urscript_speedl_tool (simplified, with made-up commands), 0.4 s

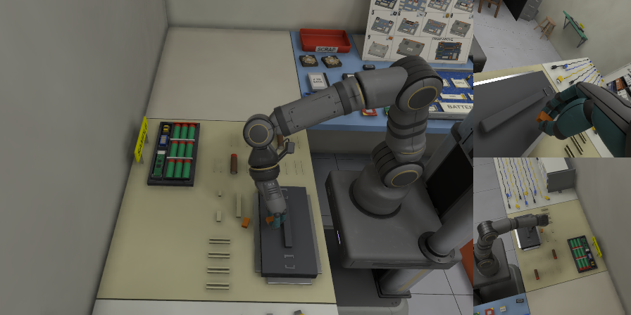R 108 685 396, 0 100 0, 29 0 -96, 10, tips 12 28 104, 21 49 106, 5 50 105. Base. Camera 1558, 3 76 64, 100 -4 0

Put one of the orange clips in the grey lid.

speedl(in_tool([-0.005, 0.120, 0.001, 0.01, 0.00, -1.61]), a=5)
rq_move(255)
set_thumb([0.000, 0.000, 0.000])
set_index([0.000, 0.000, 0.000])
set_middle([0.000, 0.000, 0.000])
set_base([0.000, 0.000, 0.000])
